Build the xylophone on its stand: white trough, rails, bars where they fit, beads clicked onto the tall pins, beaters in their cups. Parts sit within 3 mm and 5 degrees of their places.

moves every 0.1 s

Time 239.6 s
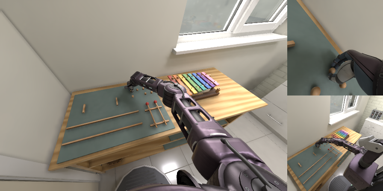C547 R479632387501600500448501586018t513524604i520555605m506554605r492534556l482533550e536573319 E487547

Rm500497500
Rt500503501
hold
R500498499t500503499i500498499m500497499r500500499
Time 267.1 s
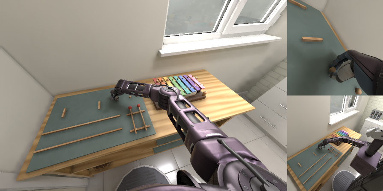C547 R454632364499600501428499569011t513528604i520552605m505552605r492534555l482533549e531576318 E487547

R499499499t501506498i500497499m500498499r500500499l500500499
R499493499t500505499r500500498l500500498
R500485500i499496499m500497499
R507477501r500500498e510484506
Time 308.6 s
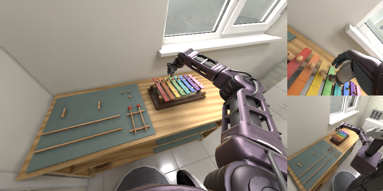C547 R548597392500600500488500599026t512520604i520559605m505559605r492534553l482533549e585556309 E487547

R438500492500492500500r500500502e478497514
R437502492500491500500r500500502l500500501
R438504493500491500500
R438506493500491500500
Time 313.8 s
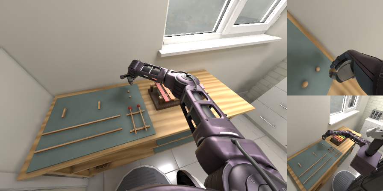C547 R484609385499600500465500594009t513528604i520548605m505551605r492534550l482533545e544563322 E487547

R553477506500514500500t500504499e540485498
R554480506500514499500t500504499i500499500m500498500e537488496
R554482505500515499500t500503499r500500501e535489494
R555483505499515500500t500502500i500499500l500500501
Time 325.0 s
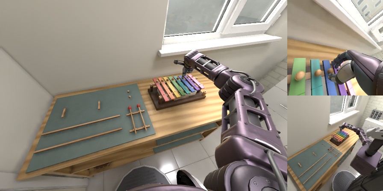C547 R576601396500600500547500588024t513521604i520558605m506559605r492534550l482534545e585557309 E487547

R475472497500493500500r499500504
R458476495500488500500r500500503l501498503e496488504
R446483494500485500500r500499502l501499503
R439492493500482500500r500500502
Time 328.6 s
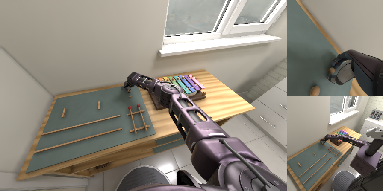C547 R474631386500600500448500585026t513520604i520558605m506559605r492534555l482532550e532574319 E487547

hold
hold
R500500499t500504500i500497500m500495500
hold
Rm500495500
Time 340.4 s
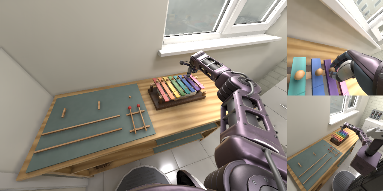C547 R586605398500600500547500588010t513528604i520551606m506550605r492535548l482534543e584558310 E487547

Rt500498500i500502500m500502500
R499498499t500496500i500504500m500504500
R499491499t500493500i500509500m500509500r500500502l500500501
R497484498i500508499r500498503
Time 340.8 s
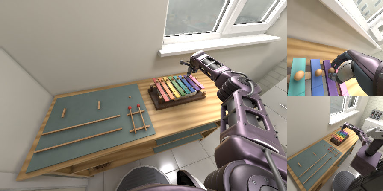C547 R586603398500600500547500588022t512522605i520557606m506556605r492535549l482534544e584558310 E487547

R489476496500497500500t500496500i500504500r500499505l500499504e505487496
R478472493500492500500
R462476490500487500500i500499500
R450483487500483500500r500500502
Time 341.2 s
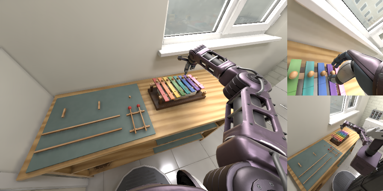C547 R576594396501600500537499593027t512520605i520559606m506559605r492534553l482533547e586554309 E487547

R443490485500480500500l500500501
R440495485500479500500m500499500r500500502
R440501485500479500500l500500502e496500503
R439504485499479500500e493499505
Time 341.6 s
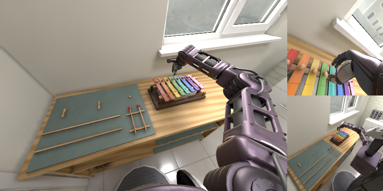C547 R553594390501600501509499600026t512520605i520558605m506559605r492534555l482533549e586554308 E487547

R440506484499480501500
R441507484500480501500
R441508485500480501500
R441511485500480500500
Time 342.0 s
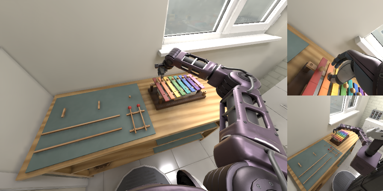C547 R530596385500600501482499598026t512520605i520558605m506558605r492534555l482533550e582554311 E487547

R442512485500480500500
R443514485500480500500
R443515485500480501500e474507512
R443517485500481501500e471507512
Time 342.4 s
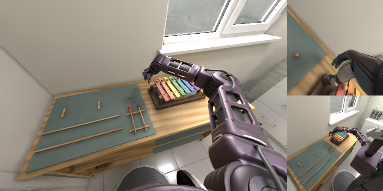C547 R508602379500600501457500590026t512520605i520558605m506558605r492534555l482533550e573558316 E487547

R444519486500481500500
R445522486500481500500
R450524487500482500500
R454525488500484501500
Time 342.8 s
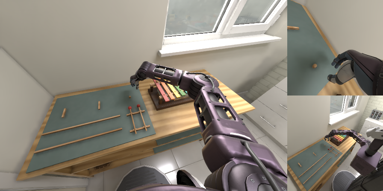C547 R487611374501600500435500576026t512520605i520558605m506558605r492534555l482533550e560563320 E487547

R465525490500488500500
R475523493500492500500
R486518495501496500500
R493513497501498501500
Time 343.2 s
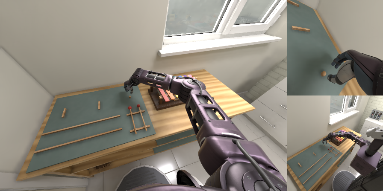C547 R478620372500600500428500569026t512520605i520558605m506558605r492534555l482533550e552568320 E487547

hold
R499502499
hold
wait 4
R500506499
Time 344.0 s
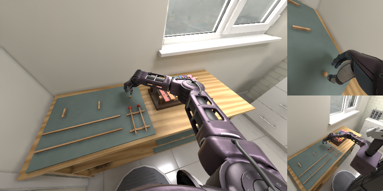C547 R478621372500600501428499569026t512520605i520558605m506558605r492534555l482533550e552569320 E487547

R500514499500500499500e497503500
R499521498499499499500
R499522498
R500519498
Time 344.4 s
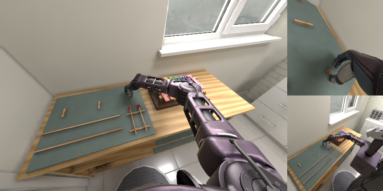C547 R478629371500600500427501569026t512520605i520558605m506558605r492534555l482533550e550572320 E487547

R500512499
R499506499
hold
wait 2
Rt500505500i500495500m500496500
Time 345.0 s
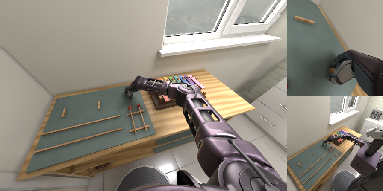C547 R478631371500600500427500568026t512520605i520558605m506558605r492534555l482533550e549574319 E487547

R500500499
Rt500505500i500495500m500496500
Rt500505500i500496500m500496500
Rt500502500i500498500m500499500
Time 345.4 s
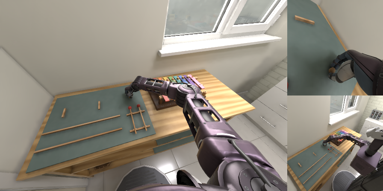C547 R478632371500600500427500568015t513525605i520553605m506554605r492534555l482533550e549574319 E487547

Rt501507498i499496499m500497499r500500498l501500499
Rt500502499i499498499m500499500r499500500l501500500
R499498499t500506498i499496499m500497499r500500499l500500499
R499493499r500500498l500500498
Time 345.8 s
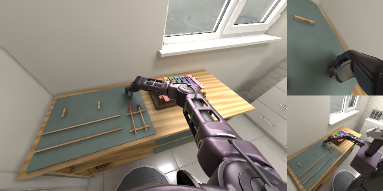C547 R478632371500600500427500568011t513528604i520551605m506552605r492534555l482533549e549574319 E487547

R500485499
R505476500500501500500t501505499r500500498l501500498
R511469501500502500500r500500498l500500498
R523464504500504500500r500500498
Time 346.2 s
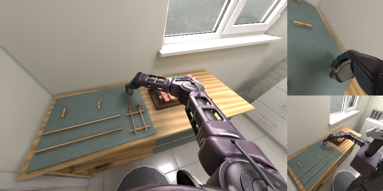C547 R480624372500600500428500569011t512528604i520551605m506552604r492533552l482533547e553570320 E487547

R533462505500505500500
R542464507500506500500r500501498l500501499e534479496
R544467507500506500500t501506498e535480493
R546470508500506500500l500501499
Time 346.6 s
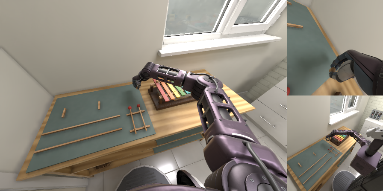C547 R495610375500600500434500575010t512528604i520551605m506552604r492534550l482534545e565562318 E487547

R547472508500506499500r500501499l500501499
R549473508500507499500
R548475508500507500500
R546479508500507500500
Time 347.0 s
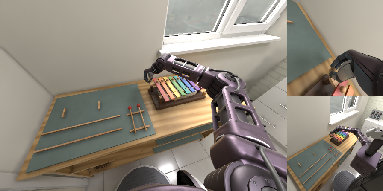C547 R514599378500600500441500580010t513529604i520551605m506552604r492535549l482535544e577557314 E487547

R543484507499506500500
R537490506499505499500e517492490
R529496504500504499500
R518501503
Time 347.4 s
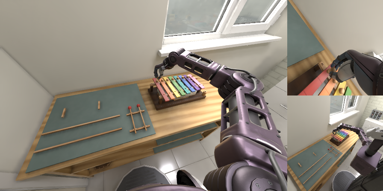C547 R529595381501600500446500584010t513529604i520551605m506552604r492535549l482535544e584554310 E487547

R509505501
R503504500500501500500
hold
hold
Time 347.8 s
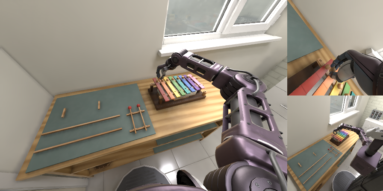C547 R532596382500600500448500585010t513529604i520551605m506552604r492535549l482535544e585555309 E487547

hold
B500498500
B501490500
B501479500
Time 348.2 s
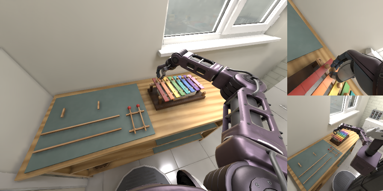C547 R532596382501600500448500585010t513529604i520551605m506552604r492535549l482535544e585555309 E487547

B502468499
B503459499
B503451499
B503444499
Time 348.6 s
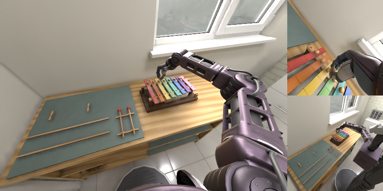C547 R532596382501600500448501585010t513529604i520551605m506552604r492535549l482535544e583555308 E487547

B504440499
B504438499
B504439499
Rt501505499i500496499m499497499r499501499 B504442499
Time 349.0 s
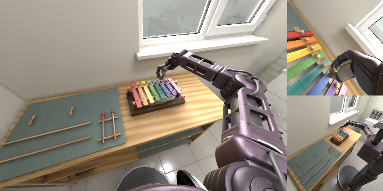C547 R532596382500600500448500585010t513529604i520551605m506552604r492535549l482535544e582555308 E487547

B504446499
B503453499
B502461499
B501470499
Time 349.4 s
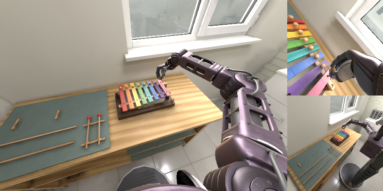C547 R531596381500600500448500585010t513528604i520551605m505551604r491536548l482535544e583555309 E487547

B501481500
hold
hold
hold
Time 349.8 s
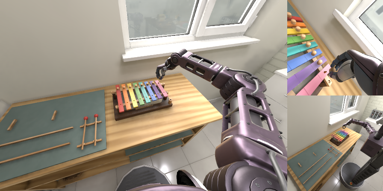C547 R531596381501600500448501585009t513528604i520551605m505550604r491536548l482535544e585555309 E487547

hold
hold
hold
hold
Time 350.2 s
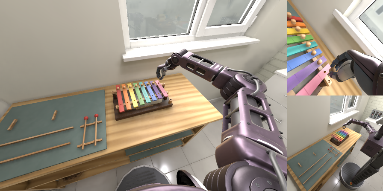C547 R532596382500600500448500585009t513528604i520551605m505550604r491536548l482535544e585555309 E487547

hold
hold
hold
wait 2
Rt500505499i499495499
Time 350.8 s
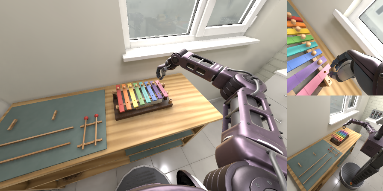C547 R532596382501600500448500585009t513529604i520551605m505550604r491536548l482535544e585555309 E487547

R499500499
R498506499
R497512499
R496516499t501504499i499497499m501500501r500500501
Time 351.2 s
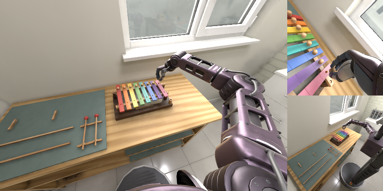C547 R531599382501600500448501585010t512528604i520550606m505550604r491536548l482535544e585556309 E487547

R497515499501500501500t501503499r500499501l501499501
R498513499i499498499r500499502
R499509499t501502499r500499502l501499502
Rt501502500i500499500r500499503l500499502
